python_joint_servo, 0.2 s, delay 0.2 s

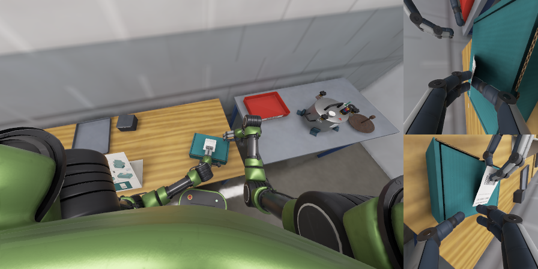R joints -2 7 92 2 -100 -92, 498 -107 144, -5 67 -74, -5 74 67, 20, tips 0 -19 146, 12 18 147, -12 17 147. L joints -52 -17 102 -23 -66 53, 423 -2 123, 93 -8 -36, -36 3 -93, 0, tips 0 7 145, 12 -5 146, -12 -6 145. Torso joints 766. Base. Camera 96 8 952, 46 6 -89, 12 -99 0
right.servo_j([-0.041, 0.118, 1.613, 0.034, -1.738, -1.598])
right.gripper.move(0.020)
right.move_thumb(0.000, -0.019, 0.146)
right.move_index(0.012, 0.018, 0.147)
right.move_middle(-0.012, 0.017, 0.147)
left.servo_j([-0.913, -0.303, 1.780, -0.401, -1.149, 0.929])
left.gripper.move(0.000)
left.move_thumb(0.000, 0.007, 0.145)
left.move_index(0.012, -0.005, 0.146)
left.move_middle(-0.012, -0.006, 0.145)
torso.move(0.766)
base.move(0.000, 0.000, 0.000)

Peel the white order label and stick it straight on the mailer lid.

right.servo_j([-0.242, 0.209, 1.475, 0.038, -1.681, -1.398])
right.move_thumb(0.000, -0.020, 0.146)
right.move_middle(-0.012, 0.018, 0.147)
left.servo_j([-0.807, -0.234, 1.810, -0.156, -1.403, 0.731])
left.move_thumb(0.000, -0.001, 0.141)
left.move_index(0.012, 0.002, 0.143)
left.move_middle(-0.012, 0.001, 0.142)
